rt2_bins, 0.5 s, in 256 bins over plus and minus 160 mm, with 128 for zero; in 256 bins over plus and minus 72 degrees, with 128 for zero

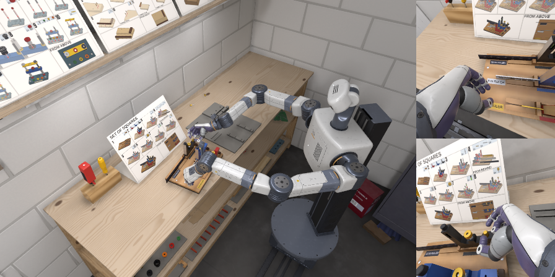R 721 -268 81, 63 53 -57, 63 -77 -2, 13, tips 17 27 107, 17 67 108, 6 43 74, -10 40 65, -22 39 58. L 735 -4 89, -26 -33 -91, -97 9 24, 18, tips 15 -31 124, 21 -64 125, 4 -63 125, -12 -64 122, -27 -66 110. Base. Camera 805 922 1253, -10 -71 -70, -99 15 -1

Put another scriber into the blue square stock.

0 128 128 133 128 128 128 221 128 128 128 128 128 128 128 128 128 128 128 128 128 128 129 128 128 128 128 128 128 206 128 128 128 128 128 128 128 128 128 128 128 128 128 128 128 128 128 128
